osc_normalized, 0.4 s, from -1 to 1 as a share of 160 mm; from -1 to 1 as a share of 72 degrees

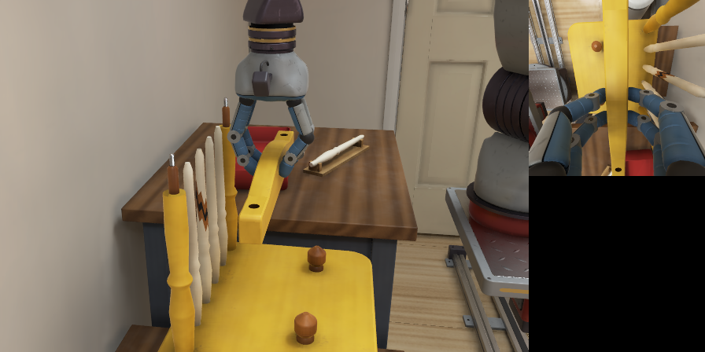R 712 227 943, 0 0 -100, 100 0 0, 19, tips 18 -17 146, 18 18 146, -18 18 146, -18 -17 146. Base. Camera 619 913 1191, 14 -92 -36, -99 -15 0

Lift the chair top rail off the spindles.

[-0.032, -0.002, -0.594, 0.000, 0.000, 0.000, 0.93, 0.000, 0.000, 0.000, 0.000, 0.000, 0.000, 0.000, 0.000, 0.000, 0.000, 0.000, 0.000, 0.000, 0.000, 0.000]
